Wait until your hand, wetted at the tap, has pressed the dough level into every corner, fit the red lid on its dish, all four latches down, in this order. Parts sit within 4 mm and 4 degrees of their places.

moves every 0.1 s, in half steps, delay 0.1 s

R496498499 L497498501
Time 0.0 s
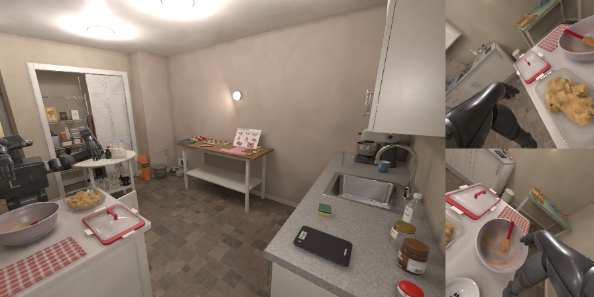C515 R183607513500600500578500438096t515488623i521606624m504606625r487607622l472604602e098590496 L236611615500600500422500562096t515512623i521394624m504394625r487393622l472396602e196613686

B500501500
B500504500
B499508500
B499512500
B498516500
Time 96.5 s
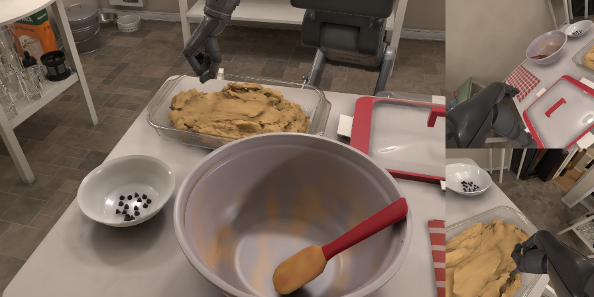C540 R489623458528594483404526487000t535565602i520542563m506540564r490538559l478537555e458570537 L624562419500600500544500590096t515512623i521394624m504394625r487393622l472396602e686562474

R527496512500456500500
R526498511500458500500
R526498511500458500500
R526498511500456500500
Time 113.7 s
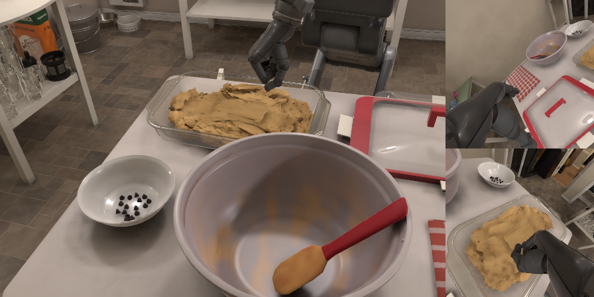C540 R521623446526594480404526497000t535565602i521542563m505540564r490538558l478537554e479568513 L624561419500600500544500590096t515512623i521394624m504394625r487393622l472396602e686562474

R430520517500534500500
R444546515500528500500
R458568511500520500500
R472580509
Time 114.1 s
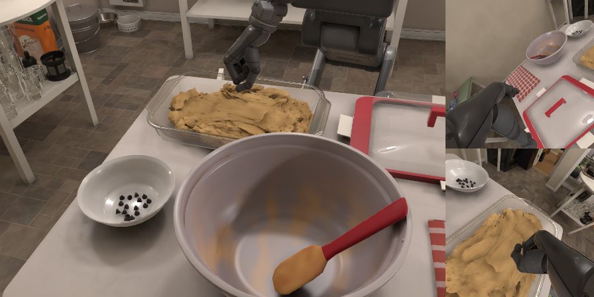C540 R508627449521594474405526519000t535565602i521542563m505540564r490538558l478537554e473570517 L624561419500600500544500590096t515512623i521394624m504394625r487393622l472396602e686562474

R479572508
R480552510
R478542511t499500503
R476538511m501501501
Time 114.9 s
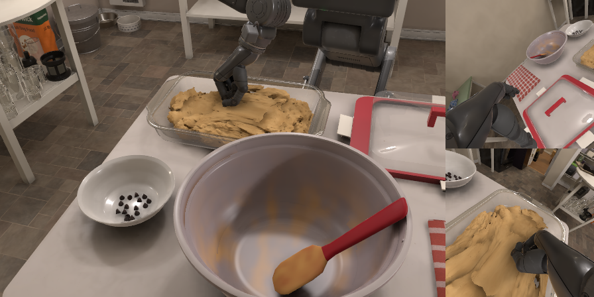C540 R502637450517594472406524522000t536566597i521542563m506539562r490538558l478537554e470576520 L625562420500600500544500590096t515512623i521394624m504394625r487393622l472396602e686562474

R483516508t496499508
R485472506t496499507m500502504
R484450502t496499508
R482472493t497500505m500501502
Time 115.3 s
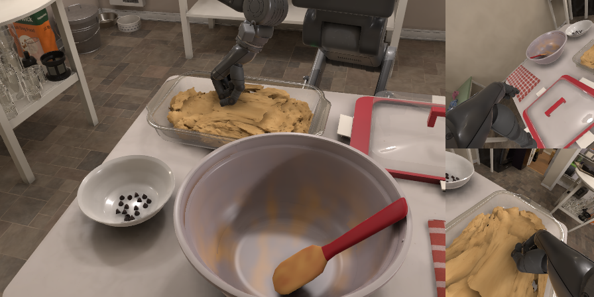C540 R500636451517595473406524523000t534564602i520542563m506541564r490538559l478538555e469575521 L624562420500600500544500590096t515512623i521394624m504394625r487393622l472396602e686562474

R484512489t501501500m500499499
R488548497t502500498m500499498l500499500
R488554507t502501497
R482550513t501501498
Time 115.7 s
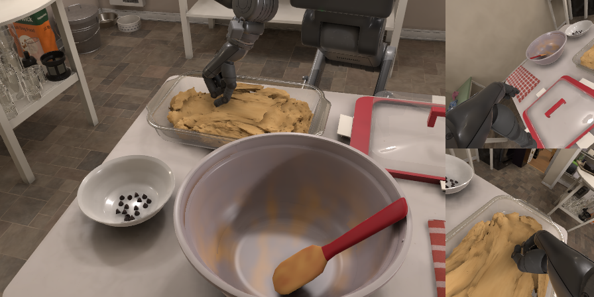C540 R496635449519594473406526523000t534565604i520542563m506541565r490538559l478538555e468575522 L624561419500600500544500590096t515512623i521394624m504394625r487393622l472396602e686562474

R478544514t500501500
R475538514
R475536514
R475534514t498501502
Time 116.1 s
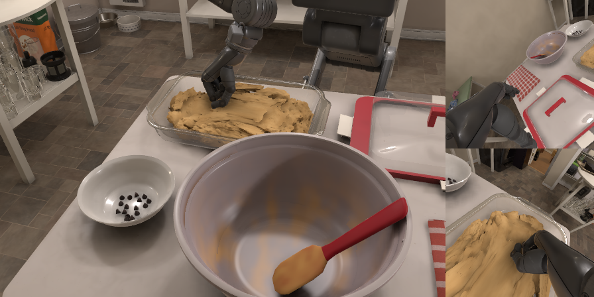C540 R495637451518594472406525522000t536564600i521542563m506540562r490538558l478537555e467576523 L625561420500600500544500590096t515512623i521394624m504394625r487393622l472396602e686562474

R477534512t497502502m499501502
Rm499501503
R483516510t496503502
R484472509t495504502m500502504r499500501
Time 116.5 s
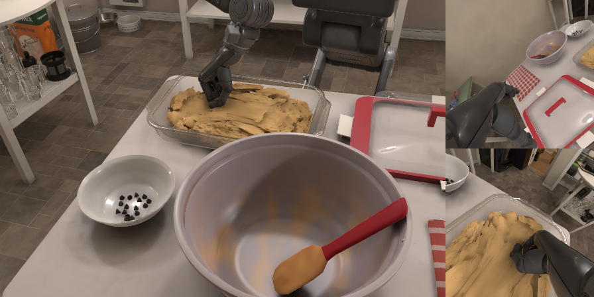C540 R493638452518594472406524522000t537564601i521542563m505539562r490537558l478537555e466576524 L625561420500600500544500590096t515512623i521394624m504394625r487393622l472396602e686562474

R485442506
R491448504t496505499m501502503
R501470504t500502498m501500500
Rt501500498m500499498r501500500
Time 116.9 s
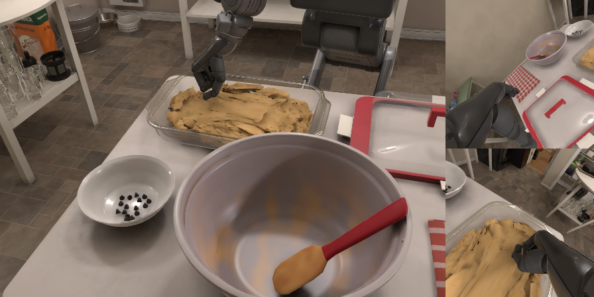C540 R490631453519594473406526523000t533565604i520542563m505541566r490537559l478537555e464573526 L623561419500600500544500590096t515512623i521394624m504394625r487393622l472396602e685562474

Rm500499498
R500498500
hold
hold
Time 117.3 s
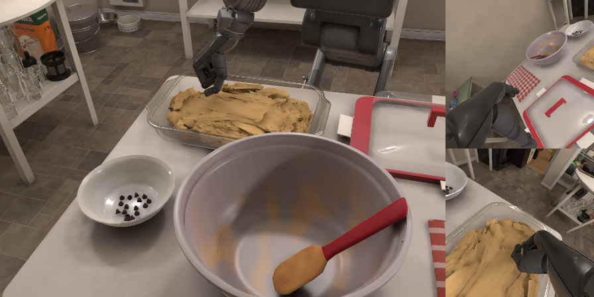C540 R492630453520594473406526523000t534564603i520542563m505540564r490538559l478537555e465572526 L624561419500600500544500590096t515512623i521394624m504394625r487393622l472396602e686562474

Rt500501499
hold
R505484486500492500500
R514464465500478500500
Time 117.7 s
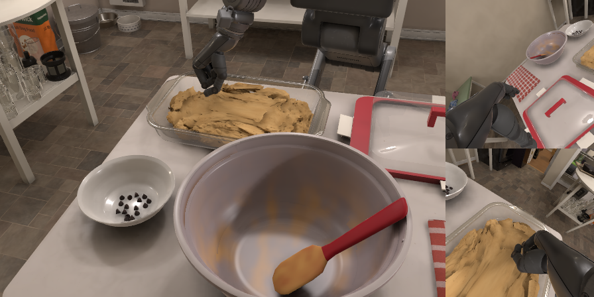C540 R491630453520594473406526523000t534565603i520542563m506540564r491538559l478537555e465572526 L624561419500600500544500590096t515512623i521394624m504394625r487393622l472396602e686562474

R518458451500466500500
R518470454500462500500
R514486462500460500500
R512492466498460501500
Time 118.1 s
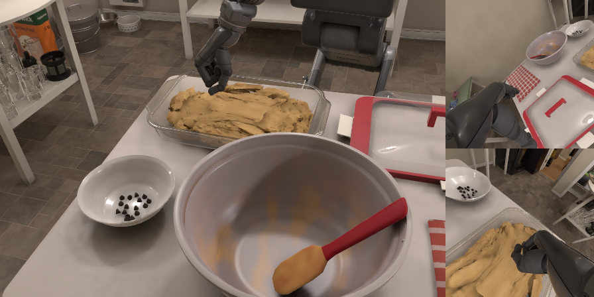C540 R495624445524594478404526506000t534565602i520542563m506540564r491538559l478537555e468570523 L624561419500600500544500590096t515512623i521394624m504394625r487393622l472396602e686562474

R512496466498460501500
R515498466499460498500
R515498466499460498500
R513500468499460498500
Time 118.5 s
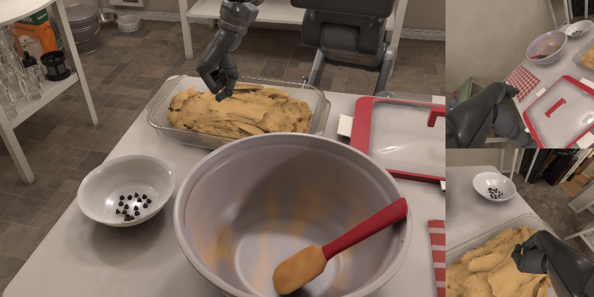C540 R497623438529595485405526480000t534565602i521542563m506540564r491538559l478537555e470570521 L624561419500600500544500590096t515512623i521394624m504394625r487393622l472396602e686562474

R512504469498462501500
R513508468498462501500
R513526470500466500500
R509548476499470498500
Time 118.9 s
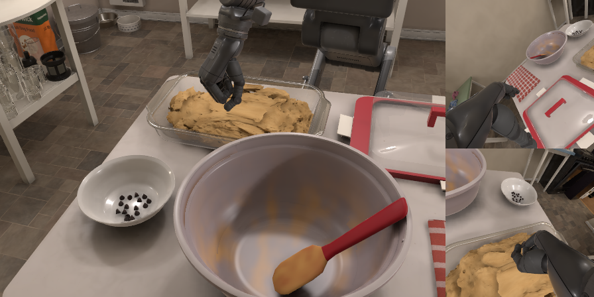C540 R500624432532595493414526456000t534565602i521542563m506540564r491538559l478537555e472572518 L624561419500600500544500590096t515512623i521394624m504394625r487393622l472396602e686562474

R502572489499480498500
R492580499
R485564506
R481544512t500501500
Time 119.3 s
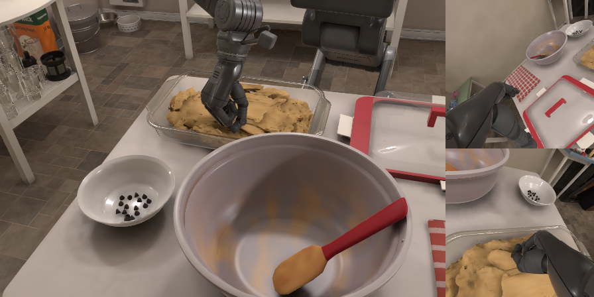C540 R501635428533594498422526443000t534565602i521542563m506540563r491538559l478537555e473578517 L624561419500600500544500590096t515512623i521394624m504394625r487393622l472396602e686562474

R477540512
R474538512m500501502
R472538513t498501501
R472536513t497501501m500502503r499501500
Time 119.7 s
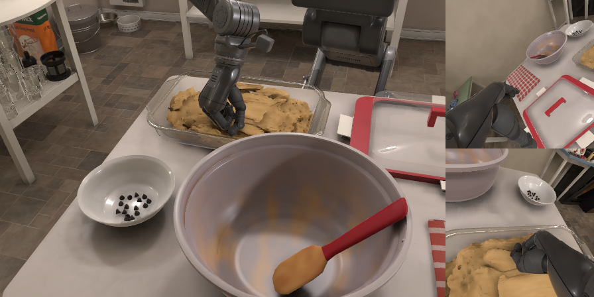C540 R500637429532595496422523442000t537565601i521542563m505539562r491537558l478537555e471580518 L625561420500600500544500590096t515512623i521394624m504394625r487393622l472396602e686562474

R474536512t496502501
Rm500502504
R480502510t495503501m500502504r500501501e497490502
R480456510t494503501
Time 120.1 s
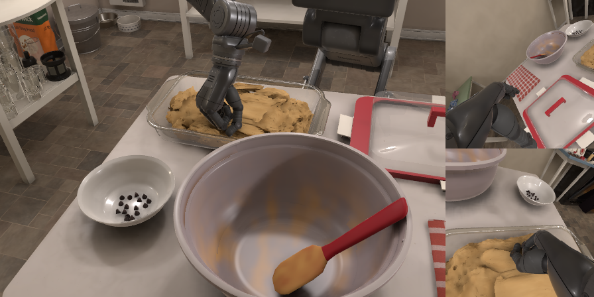C540 R498637429532595495422523441000t537564601i521542563m505540562r490538558l478537555e470580519 L625561420500600500544500590096t515512623i521394624m504394625r487393622l472396602e686562474

R480428507505496496500r500501501
R485416504502484496500t495503499m500501502r500500501
R494440505502472499500t500501499m500499499r500499500
R497466502500466500500t502500498m500499498
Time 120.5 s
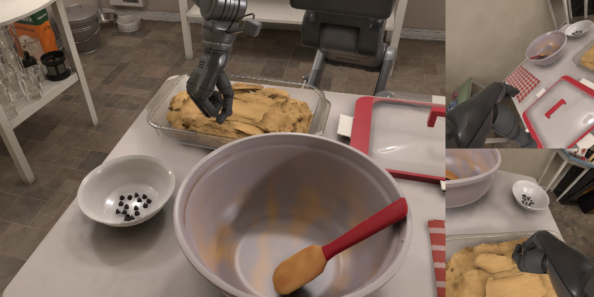C540 R494627430533595499424526440000t533565603i520542563m505541566r490538559l478537555e469574521 L623561419500600500544500590096t515512623i521394624m504394625r487393622l472396602e685562473

R496492501500464500500
R491506502499464498500
R490532503500468497500
R492560503500476500500
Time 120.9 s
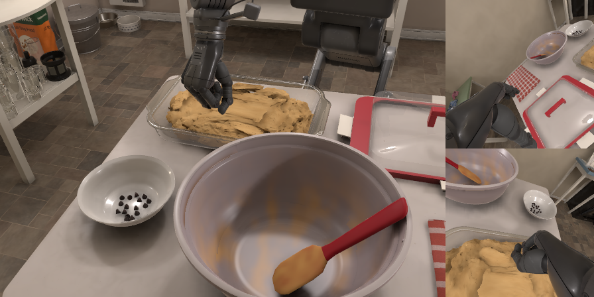C540 R494624430532595507441526424000t535565602i520542563m505540564r490537559l478537555e468574522 L624561419500600500544500590096t515512623i521394624m504394625r487393622l472396602e686562474

R494578505500486500500
R490578507
R486558508
R481546512
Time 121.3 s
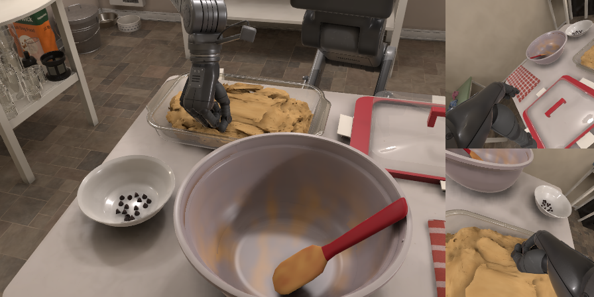C540 R492635430531595510450525417000t535565601i520542563m505540563r490537559l478537555e467581523 L624561419500600500544500590096t515512623i521394624m504394625r487393622l472396602e686562474

R476542511
R474538512t498500502
R474536512t497500503
R474536512t496501503m501501503
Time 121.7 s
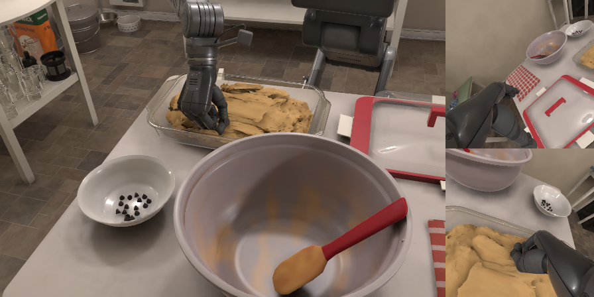C540 R491637431530595508451522416000t537565600i521542563m505539562r490537558l478537555e465582524 L625561420500600500544500590096t515512623i521394624m504394625r487393622l472396602e686562474

R477536512t495501503r501501500
R480534513m501502503
R483502510t494500503
R484456509t494500504
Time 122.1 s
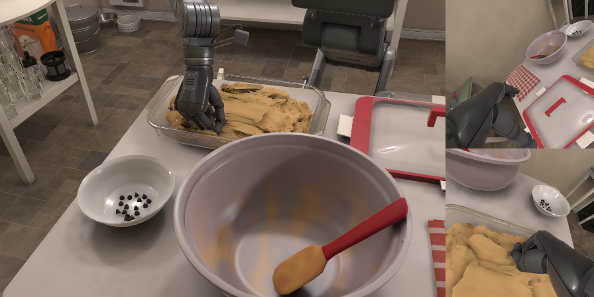C540 R489637431530595508451522415000t537566600i521542563m506540563r490538558l478537555e465583525 L625561420500600500544500590096t515512623i521394624m504394625r487393622l472396602e686562474

R486444508t493500503r500500501
R494452505r499500500
Rt500500499m499499499
Rt502500498
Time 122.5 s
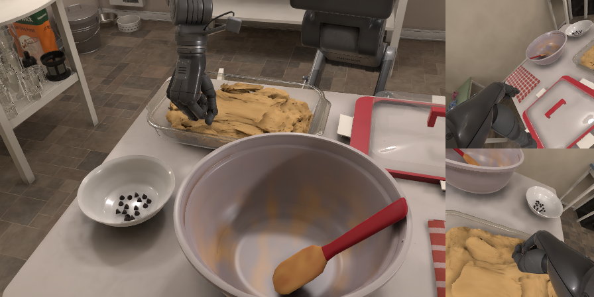C540 R486630433531595511450526417000t532565604i520542563m506541565r491538559l478537555e464579526 L623561419500600500544500590096t515512623i521394624m504394625r487393622l472396602e685562474

hold
Rt501501498
hold
R496494505
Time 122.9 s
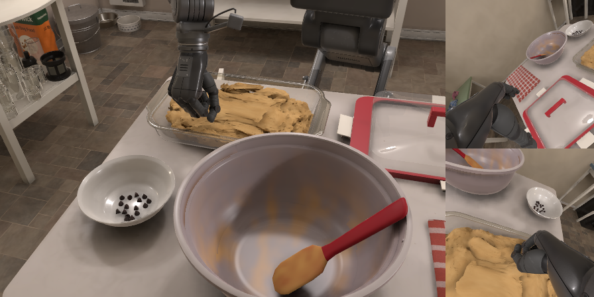C540 R487629433531594511450526417000t534564603i520542563m505540564r490538559l478537555e465578525 L624561419500600500544500590096t515512623i521394624m504394625r487393622l472396602e686562474

R486470515
R473444530500498500500
R453444550
R439462568500496500500
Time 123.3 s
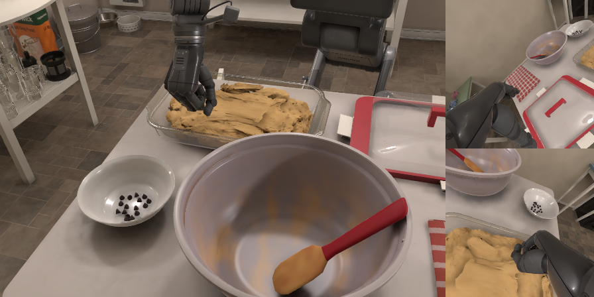C540 R485625435531594511450526417000t534565602i520542563m505540564r490538559l478537555e463576528 L624561419500600500544500590096t515512623i521394624m504394625r487393622l472396602e686562474

R429482578500496500500
R427486580500494500500
R427488577500494500500e463500578
R429488576e469498576
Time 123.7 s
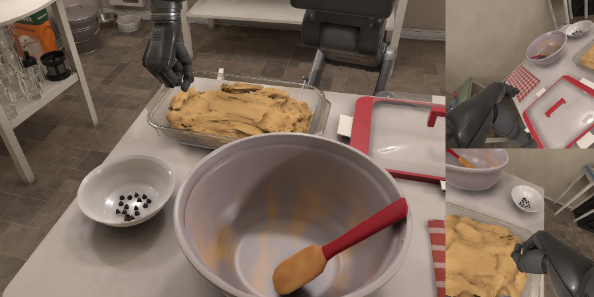C540 R472619449530595511452525416000t534565602i520542563m505540564r490538559l478537555e454575542 L624561419500600500544500590096t515512623i521394624m504394625r487393622l472396602e686562474

R427488577502496499500e473500575
R433488575502494499500e479502568
R456492551
hold
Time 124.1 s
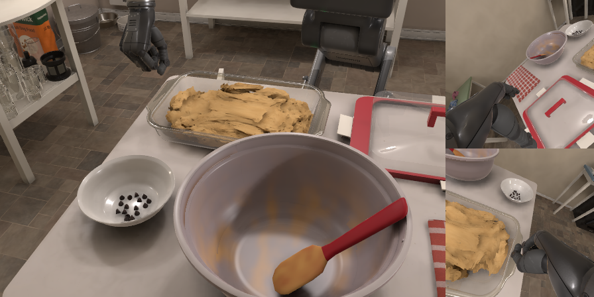C540 R459617463530594513455526414000t534565602i520542563m505540564r490538559l478537555e449575556 L624561419500600500544500590096t515512623i521394624m504394625r487393622l472396602e686562474

hold
R500498500
hold
hold
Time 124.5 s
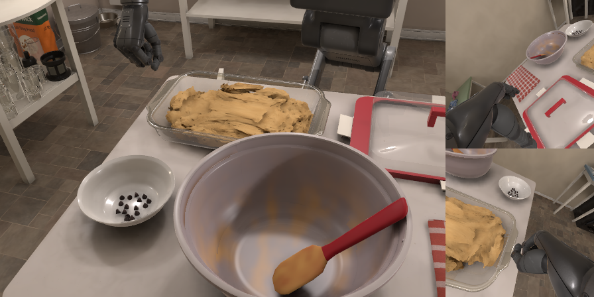C540 R456617466530594513456526414000t534565602i520542563m505540564r490538559l478537555e448575559 L624561419500600500544500590096t515512623i521394624m504394625r487393622l472396602e686562474

hold
hold
hold
hold
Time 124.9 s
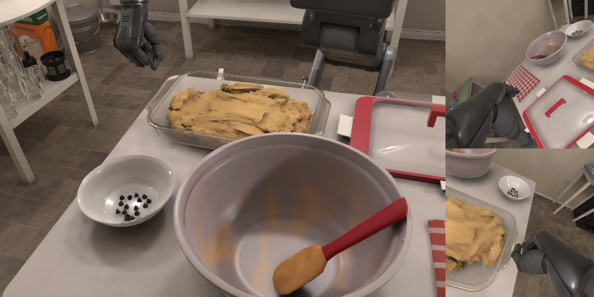C540 R456617466530594513456526414000t534565602i520542563m505540564r490538559l478537555e448575559 L624561419500600500544500590096t515512623i521394624m504394625r487393622l472396602e686562474

hold
hold
hold
hold
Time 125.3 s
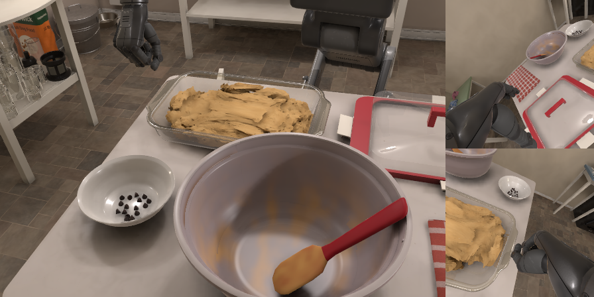C540 R456617466530594513456526414000t534565602i520542563m505540564r490538559l478537555e448575559 L624561419500600500544500590096t515512623i521394624m504394625r487393622l472396602e686562474

hold
hold
hold
hold
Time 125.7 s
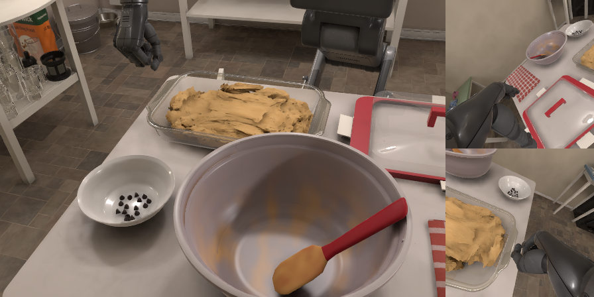C540 R456617466530594513456526414000t534565602i520542563m505540564r490538559l478537555e448575559 L624561419500600500544500590096t515512623i521394624m504394625r487393622l472396602e686562474

hold
hold
hold
hold
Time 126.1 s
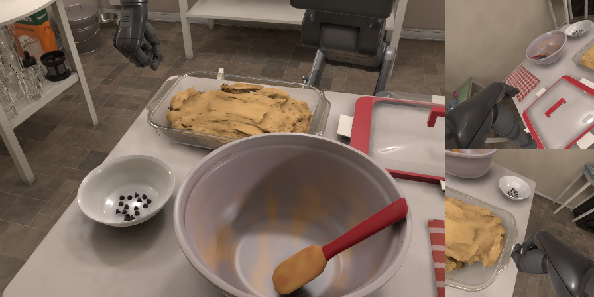C540 R456617466530594513456526414000t534565602i520542563m505540564r490538559l478537555e448575559 L624561419500600500544500590096t515512623i521394624m504394625r487393622l472396602e686562474

hold
hold
hold
hold
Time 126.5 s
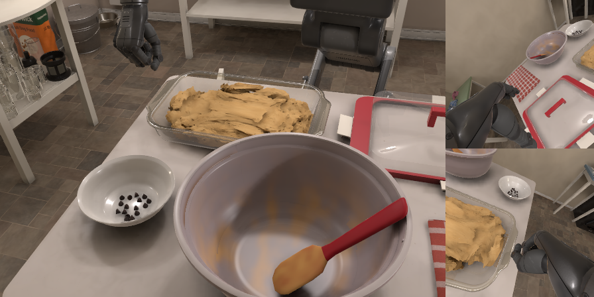C540 R456617466530594513456526414000t534565602i520542563m505540564r490538559l478537555e448575559 L624561419500600500544500590096t515512623i521394624m504394625r487393622l472396602e686562474

hold
hold
hold
hold
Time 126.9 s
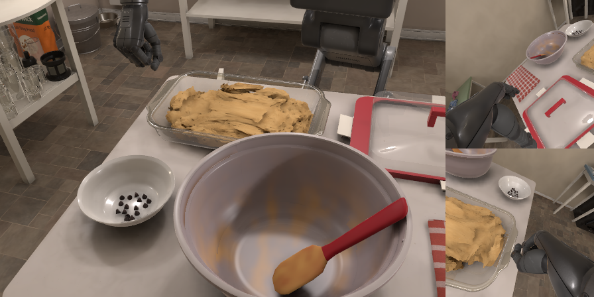C540 R456617466530594513456526414000t534565602i520542563m505540564r490538559l478537555e448575559 L624561419500600500544500590096t515512623i521394624m504394625r487393622l472396602e686562474

hold
hold
hold
hold
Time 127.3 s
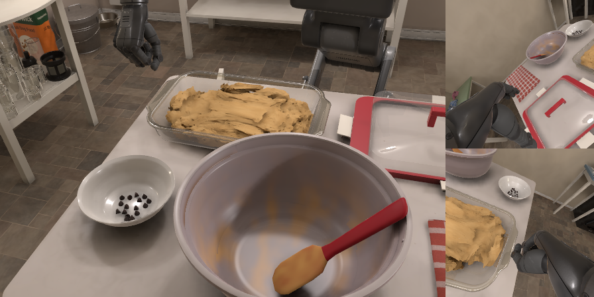C540 R456617466530594513456526414000t534565602i520542563m505540564r490538559l478537555e448575559 L624561419500600500544500590096t515512623i521394624m504394625r487393622l472396602e686562474

hold
hold
hold
hold
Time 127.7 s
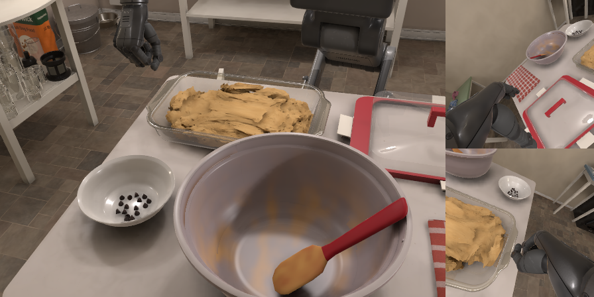C540 R456617466530594513456526414000t534565602i520542563m505540564r490538559l478537555e448575559 L624561419500600500544500590096t515512623i521394624m504394625r487393622l472396602e686562474

hold
hold
hold
hold
